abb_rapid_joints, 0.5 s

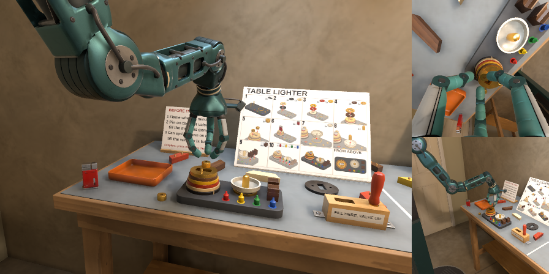R joints 36 24 83 14 -73 156, 490 -264 108, -7 1 -100, -97 21 7, 28, tips 0 -23 152, 20 11 153, -19 11 153. Torso joints 832. Base. Camera -141 -225 300, 97 -5 -24, -5 -100 4
MoveAbsJ [35.9,23.6,82.8,14.4,-73.0,156.2], vmax, fine, tool0;
g_MoveTo 28.5;
Set_thumb [0.0,-22.8,152.0];
Set_index [19.7,11.4,152.8];
Set_middle [-19.0,11.0,152.5];
Set_torso [832.0];
Set_base [0.0,0.0,0.0];

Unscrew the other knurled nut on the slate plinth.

MoveAbsJ [36.3,23.0,83.9,14.7,-73.4,156.0], vmax, fine, tool0;
g_MoveTo 28.1;
Set_thumb [0.0,-22.9,152.0];
Set_index [19.5,11.7,152.8];
Set_middle [-19.3,11.0,152.6];
Set_base [-1.8,0.0,0.0];
